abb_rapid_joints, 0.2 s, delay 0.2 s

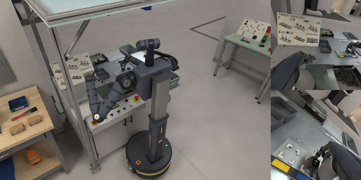R joints 47 9 -37 72 14 -74 30, 688 -97 176, 1 -1 -100, 100 3 1, 16, tips 15 26 124, 16 69 125, 6 44 63, -10 43 56, -22 42 51. L joints -18 50 43 135 85 -79 50, 382 307 361, 9 -70 -71, -97 -21 9, 96, tips 15 12 123, 21 -106 124, 4 -106 125, -13 -107 122, -28 -104 102. Torso joints 767. Base. Camera -937 742 1350, 66 -41 -64, -54 -84 -2
T_ROB_R: MoveAbsJ [47.2,9.2,-36.5,72.1,14.2,-74.4,30.0], vmax, fine, tool0;
T_ROB_R: g_MoveTo 15.9;
T_ROB_R: Set_thumb [15.4,25.8,123.8];
T_ROB_R: Set_index [16.0,69.0,125.0];
T_ROB_R: Set_middle [6.3,44.5,62.7];
T_ROB_R: Set_ring [-10.0,43.2,55.9];
T_ROB_R: Set_little [-21.7,41.7,51.4];
T_ROB_L: MoveAbsJ [-17.9,49.6,43.3,135.4,84.8,-79.0,50.4], vmax, fine, tool0;
T_ROB_L: g_MoveTo 96.0;
T_ROB_L: Set_thumb [15.0,12.0,123.1];
T_ROB_L: Set_index [21.1,-105.7,124.2];
T_ROB_L: Set_middle [4.0,-106.2,125.3];
T_ROB_L: Set_ring [-12.6,-106.9,121.5];
T_ROB_L: Set_little [-28.1,-104.4,102.2];
Set_torso [766.6];
Set_base [0.0,0.0,0.0];

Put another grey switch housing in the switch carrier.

T_ROB_R: MoveAbsJ [45.9,9.0,-36.9,70.8,13.3,-72.0,30.5], vmax, fine, tool0;
T_ROB_R: g_MoveTo 0.8;
T_ROB_R: Set_thumb [17.0,44.1,118.5];
T_ROB_R: Set_index [18.2,50.1,119.4];
T_ROB_R: Set_middle [6.3,44.5,62.6];
T_ROB_R: Set_ring [-10.2,43.5,55.6];
T_ROB_R: Set_little [-21.3,41.6,51.4];
Set_base [0.1,0.0,0.0];
